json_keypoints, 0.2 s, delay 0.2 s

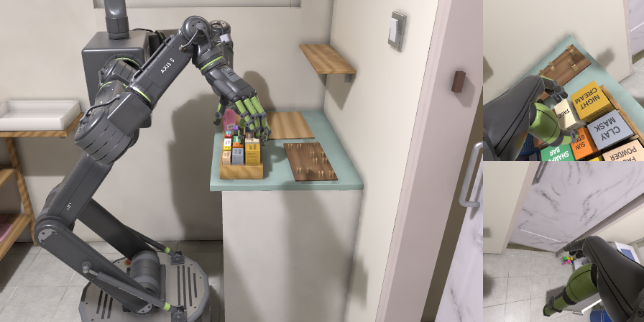R 318 -444 343, -1 0 -100, 79 -62 0, 96, tips 15 -12 123, 21 106 124, 4 106 125, -13 107 122, -28 104 102. L 431 -10 105, -2 -2 -100, -98 17 2, 59, tips 15 -9 124, 23 -83 126, 6 -82 125, -10 -40 66, -22 -39 60. Base. Camera 187 -1338 708, 13 88 -45, 99 -15 0
{"right": {"points": [319.0, -443.4, 463.1, 272.7, -408.3, 343.1, 364.1, -479.7, 343.0], "thumb": [15.0, -12.0, 123.1], "index": [21.1, 105.6, 124.2], "middle": [4.0, 106.3, 125.3], "ring": [-12.5, 106.7, 121.6], "little": [-28.1, 104.4, 102.2]}, "left": {"points": [433.0, -8.4, 224.9, 392.0, -3.5, 105.5, 469.5, -17.0, 104.3], "thumb": [15.3, -8.7, 124.3], "index": [23.3, -82.6, 125.6], "middle": [6.2, -82.3, 125.4], "ring": [-9.8, -40.0, 66.4], "little": [-21.6, -39.4, 59.9]}, "base": [0.0, 0.0, 0.000]}

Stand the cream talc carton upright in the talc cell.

{"right": {"thumb": [14.9, -12.0, 123.1]}, "left": {"points": [432.2, -8.1, 238.0, 391.7, -3.0, 118.6, 468.4, -16.4, 117.5], "thumb": [14.8, -9.9, 124.3], "index": [23.4, -82.4, 125.6], "middle": [6.2, -82.2, 125.5], "ring": [-9.9, -40.0, 66.5], "little": [-21.4, -39.4, 60.0]}, "base": [0.0, 0.2, 0.000]}
